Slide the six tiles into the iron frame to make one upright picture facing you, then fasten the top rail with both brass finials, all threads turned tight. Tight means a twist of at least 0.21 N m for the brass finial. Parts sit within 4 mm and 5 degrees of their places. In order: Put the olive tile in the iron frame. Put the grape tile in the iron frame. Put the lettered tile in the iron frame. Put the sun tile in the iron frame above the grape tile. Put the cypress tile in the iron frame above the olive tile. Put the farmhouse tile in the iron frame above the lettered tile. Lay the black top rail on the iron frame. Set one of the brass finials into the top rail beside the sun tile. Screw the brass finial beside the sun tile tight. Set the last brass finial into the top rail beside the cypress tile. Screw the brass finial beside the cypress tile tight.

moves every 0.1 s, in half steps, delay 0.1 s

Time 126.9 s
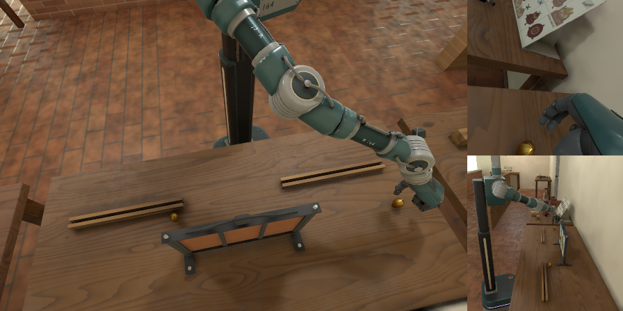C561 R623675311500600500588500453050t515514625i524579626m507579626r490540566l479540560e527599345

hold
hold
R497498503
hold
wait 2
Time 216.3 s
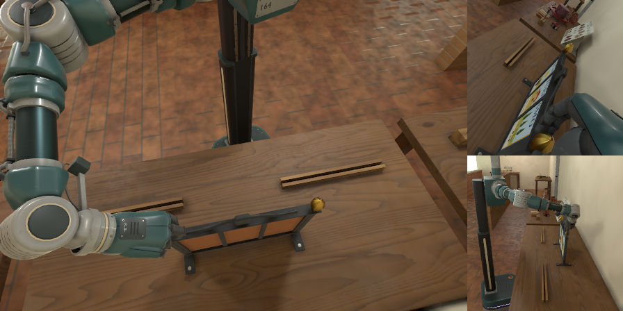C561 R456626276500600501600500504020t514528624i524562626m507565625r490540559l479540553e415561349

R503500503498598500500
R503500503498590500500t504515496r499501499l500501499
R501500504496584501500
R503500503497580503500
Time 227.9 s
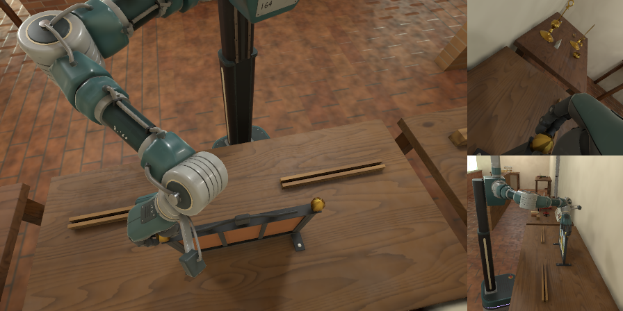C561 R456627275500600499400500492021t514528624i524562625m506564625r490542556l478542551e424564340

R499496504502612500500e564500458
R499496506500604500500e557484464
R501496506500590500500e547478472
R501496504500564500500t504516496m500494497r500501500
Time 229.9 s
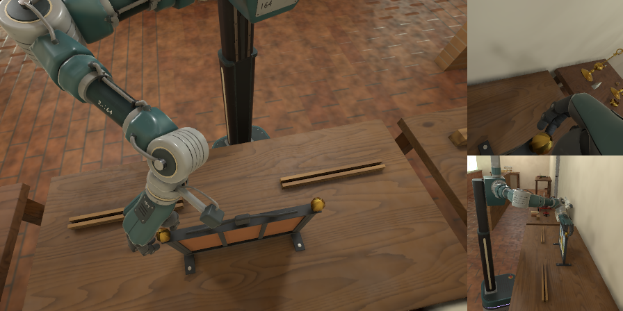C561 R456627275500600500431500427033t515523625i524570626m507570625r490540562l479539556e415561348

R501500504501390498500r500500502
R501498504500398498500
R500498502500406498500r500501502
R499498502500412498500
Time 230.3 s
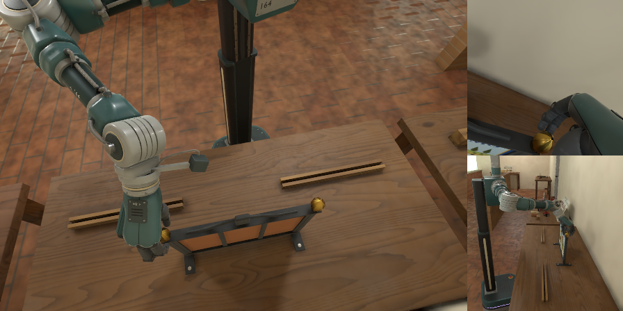C561 R456627276499600500506500400032t515523625i523570625m507570625r490540565l479539560e404564365

R499500502501418498500
R499498502501422498500
R499498502501422498500
R500498502500422498500
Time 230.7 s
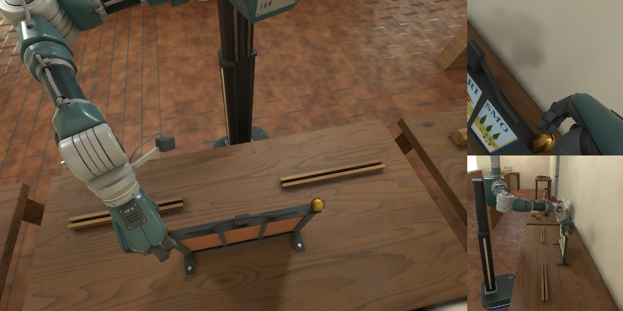C561 R456627276499600501553501415032t515523625i523570625m507570625r490540566l479539560e403564366

R500498502500420498500
R501498504500412498500
R501496504500404498500
R503496503500396500500
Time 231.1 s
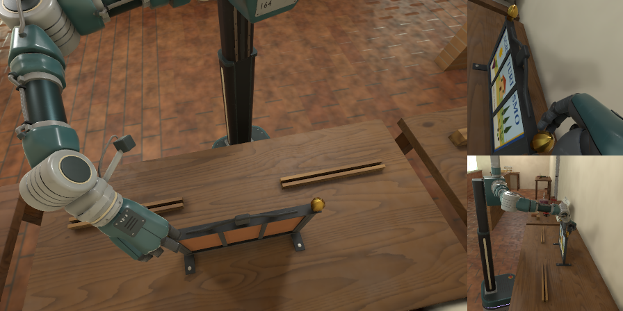C561 R456627276500600500591500458032t515523625i523570625m507570625r490541566l479539560e406564361

R503496503500390500500
R501498504502388500500
R501498504502388500500
R501498504502386501500
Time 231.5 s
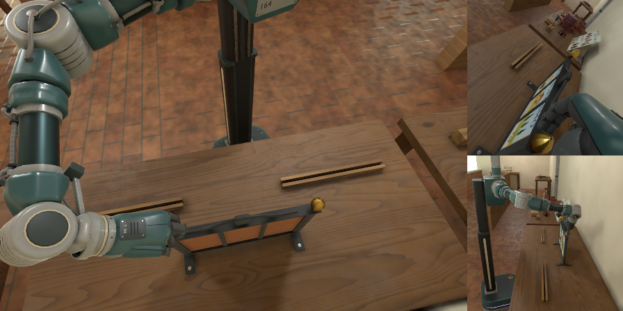C561 R456627276501600500591499541032t515523625i523570625m507570625r490541566l479539560e423564341

R501498504500386502500
R499498506500386502500
R499498506500388502500
R499498504503398503500
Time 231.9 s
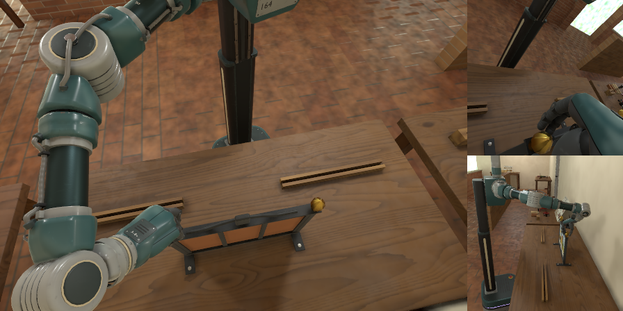C561 R456627276502600499536500593032t515523625i523570625m507570625r490541566l479539560e439565330

R499498502501412504500
R499498504501440504500
R499498504
R499498504500492502500
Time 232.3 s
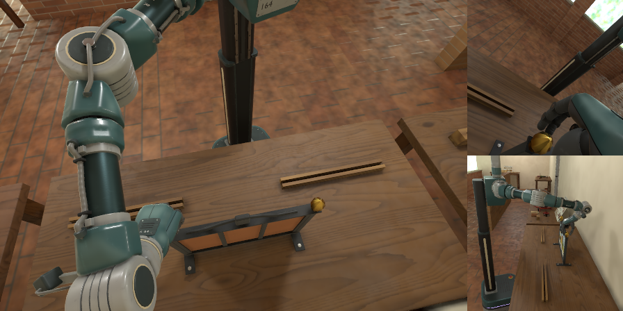C561 R456627276500600501493499600032t515523625i523570625m507570625r490541566l479539560e443564328

hold
hold
R503498505498502500500t500505500i500496500m500496500
R505500505498504500500t500506500i500495500m500495500
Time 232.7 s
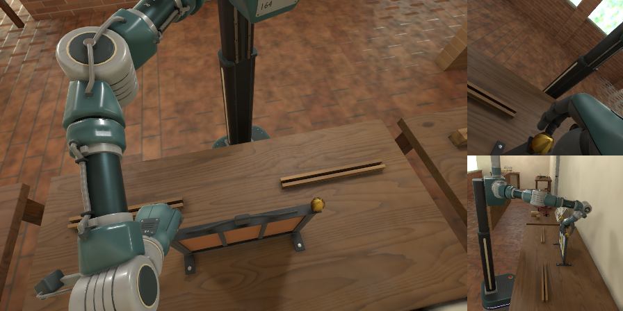C561 R456627276500600501492499600030t515524625i523569626m507570625r490541566l479539560e443564328

R503500505500506500500t500506500i500495500m500495500e509494496
R501500506500506500500t500501500i500494500m500495500
R501498504500508500500t500500499i500494500m500495500
R501498506500518500500t500505498i500498499m500499499
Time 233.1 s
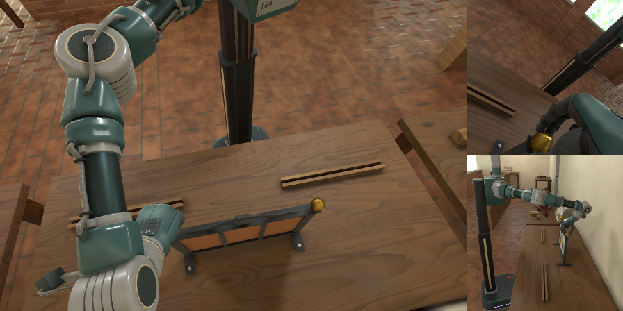C561 R456627276500600500496500600023t515526625i524564626m507565626r490541566l479539560e443563328

R501498504500542500500t501512497i500497498m499497498r500500498l500500499
R501500504498566500500t502518496i499495498m499495498r500500497l501500497
R499498506498586500500t503518496i499493498m500494498
R500498508498598500500t503516496m500494498r500500497l501501497
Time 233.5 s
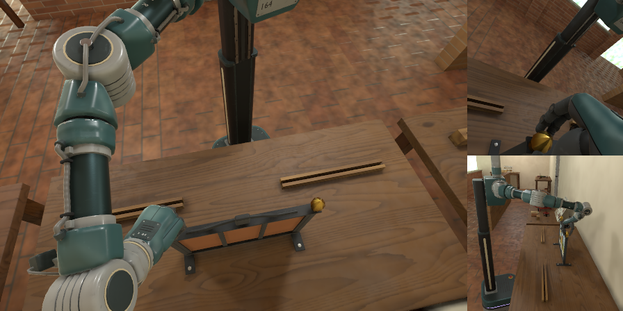C561 R456627275500600500537500593021t514528624i524564625m506564625r490540564l479539557e439565330

R502500508500606500500r500500497e435500536
R502498508500608500500r500500497l500500498
R502498508498606500500r500500497l500500498
R502500508498606499500
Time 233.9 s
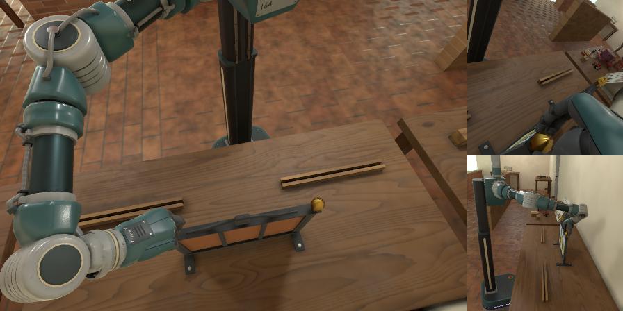C561 R456627275499600501585500552021t513528624i524563625m506564625r490540561l479540555e428564336

R502500508498606499500t505516496r500501497l500501498
R504500507498606499500
R503500505498604500500
R503500505498602500500i498493498r499501498l500501498
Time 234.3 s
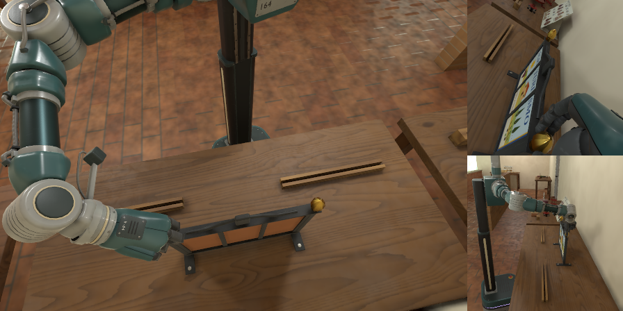C561 R456627275500600500598500482021t513528624i524563625m506564625r491541558l479541553e412564352

R503500505498594499500
R505498505498586499500
R505498505498580500500
R505498505498576500500
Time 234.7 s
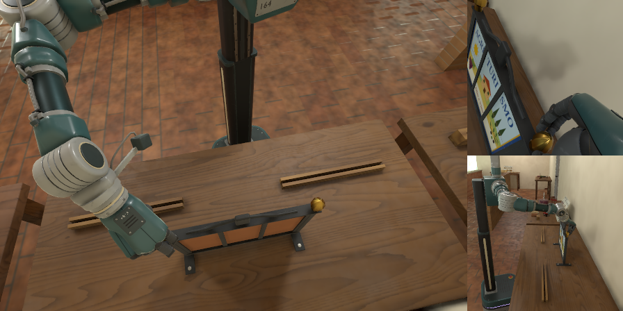C561 R456627276500600500568500426021t514528625i523564625m506564625r490542556l478542551e404563364

R505498505498576500500
R505498505500574500500
R505498503498574500500
R505498503498560500500
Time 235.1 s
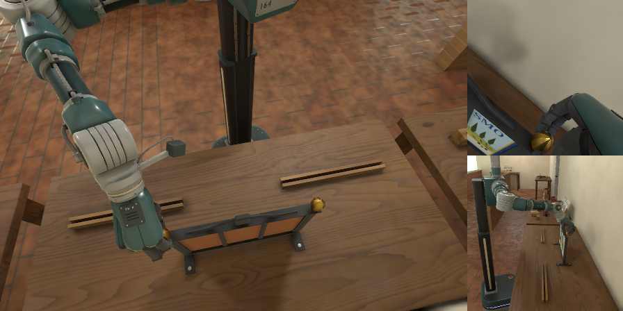C561 R456627276501600500516500401021t514529625i523564625m506564625r490542556l478542551e403563366

R505498503499534502500
hold
hold
hold
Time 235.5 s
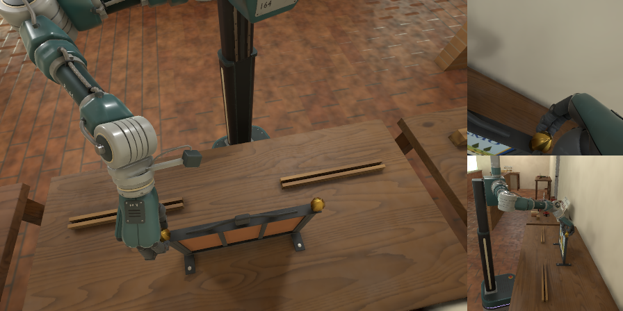C561 R456627276500600500500500400021t514528625i523564625m506564625r490542556l478542551e404563364

R506498501498510500500t505519495i499490497m500492497r500501500
R506498501498522500500t506529489i498485495m500487494l500500501
R506498501500542500500t507534486i497483494m499485493
R506498501500556502500t507535485i497482493m499484493
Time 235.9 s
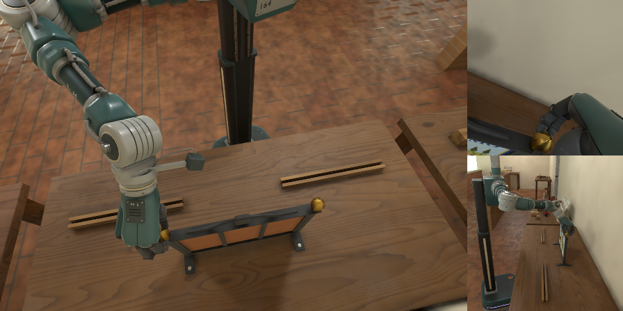C561 R456627276501600500490500401020t514529624i524563625m506563625r490543556l478542551e404563363

R506498499499564502500l500500499
R504496499499566502500
R504496499498568500500
R501496498500568500500
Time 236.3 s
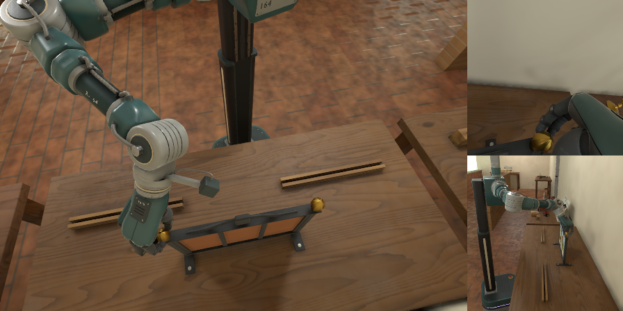C561 R456627276501600500443500418019t513529624i524563625m506563625r490543556l478542551e411565354

R502496500500568502500
R502496500500568502500t510535485
R500496500499568502500e543504455
R500496500499568502500
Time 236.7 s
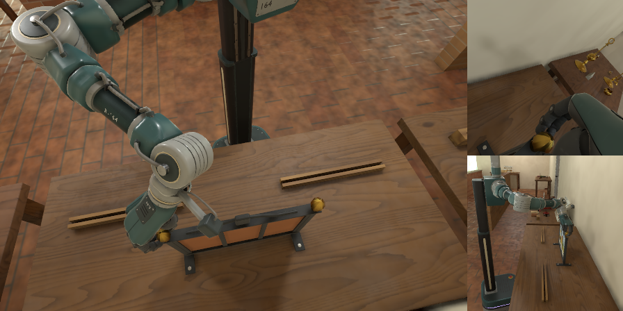C561 R456627275501600500412500453019t509529624i524562625m506564625r490543556l478542551e419567345

R499496502500568502500t515535485i497484494m500483492
R499496502500566502500
R499496504500552502500
R499496504500536500500t519535485m498482491
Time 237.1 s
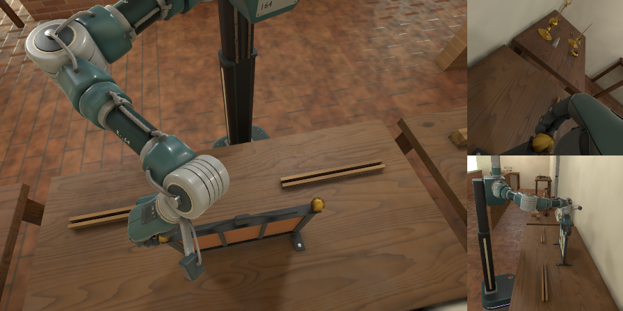C561 R456627275500600500401500490018t506530624i524561625m508564625r490543556l478542551e425568339

R499496504500526500500t521535485
R501498504500496500500t522535484
hold
Rt523536484i496484494
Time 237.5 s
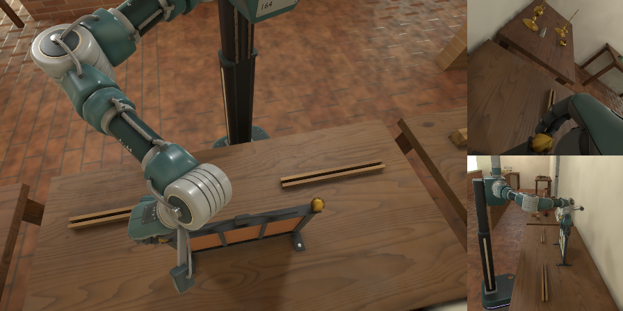C561 R456627275500600500400500495018t508530624i525561625m506564625r490543556l478542551e426568338

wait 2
Rt516528490i497487495m499487495
Rt507510498i499495498m500495498
Rt500499500i500501500m500501500
hold
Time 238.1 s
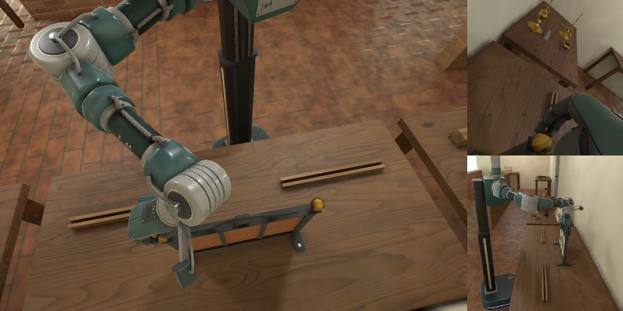C561 R456627275500600500400500495020t507528624i525562625m506564625r490543556l478542551e427569338

Rt501499500i500502500m500502500
Rt502499500i500503500m500502500
Rt503494500i500506500m500506500r500499501l500499501
Rt506493500i499507500m500507500r500499504
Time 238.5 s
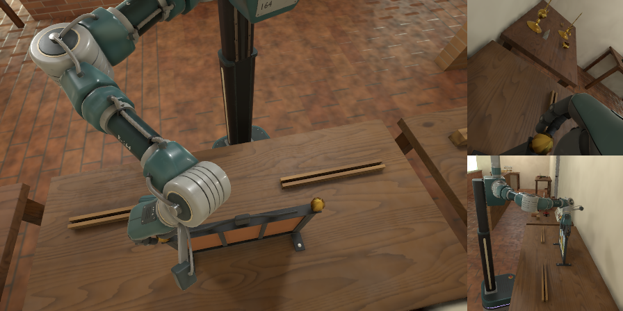C561 R456627275500600500400500496027t508525624i525566625m506567625r490542556l478542551e427569338

Rt506496500m500504500l501498505
Rt504500500r500499507l501499503
Rt502502500m500499500l501499506
Rr500499505
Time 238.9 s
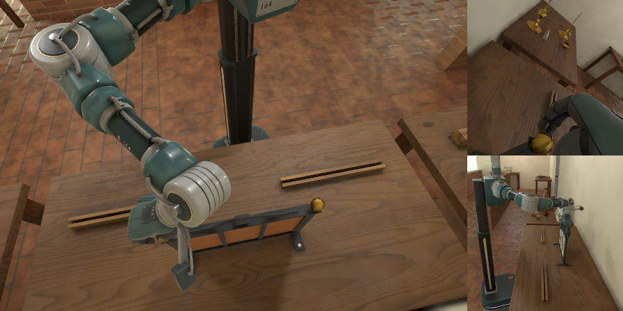C561 R456627275500600500400500496035t514521624i524571625m506572625r490541562l478540555e427569338

Rt501501500r500500502l501499504
Rr500500501l500500502
hold
hold
hold
Rl501500500
R500498502
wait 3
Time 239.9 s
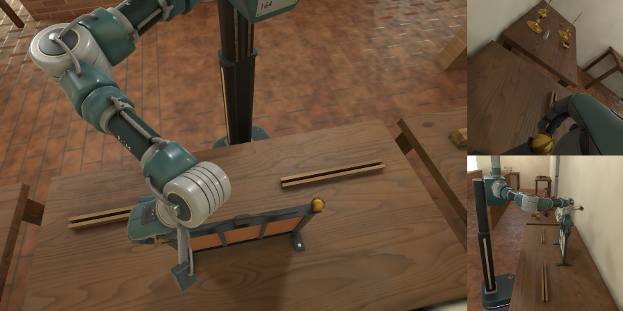C561 R456627275500600500400500496033t515523624i524571625m506571625r490541566l479539560e427569338

R503476503t500494500i500506500m500507500
R503454503t500491500i500509500m500509500
R500438502m500508500
R499436506
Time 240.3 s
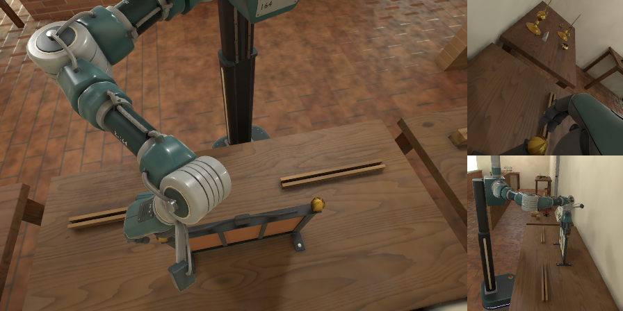C561 R456622275500600500400500496047t514516624i524578625m506578625r490541566l479539560e427568338

R498436519500494500500e484474510
R496444534500486500500
R490456554500476500500
R487466569500468500500
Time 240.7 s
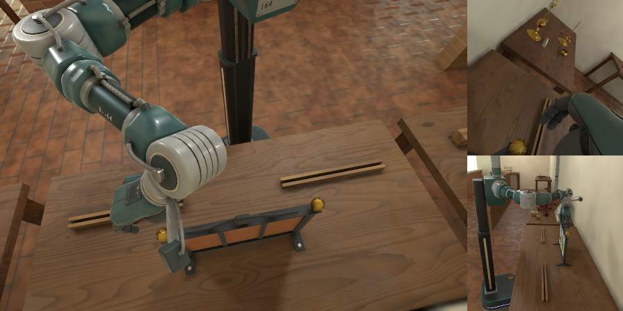C561 R455610279500600500401500490051t514514624i524580625m506580625r490541566l479539560e423563340

R487470575500464500500
R487470577500464500500
R489472577500464500500
R488472573500466500500
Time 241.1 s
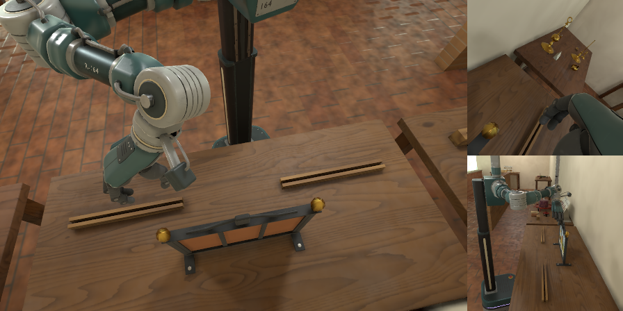C561 R452603296500600499407500462051t514514624i524580625m506580625r490541566l479539560e410562355

R491478560502472501500
R494482543502480500500
R499490523
R500496510500496500500
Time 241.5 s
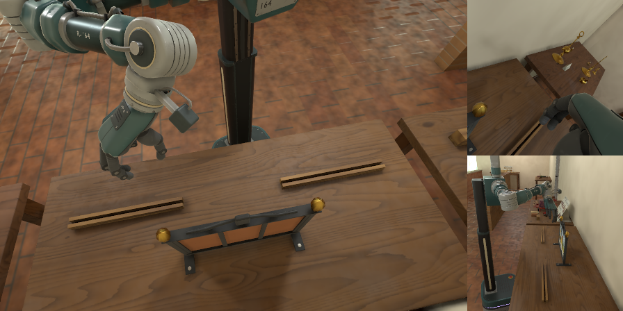C561 R450600305500600500414500449051t514514624i524580625m506580625r490541566l479539560e404562364

hold
hold
hold
hold
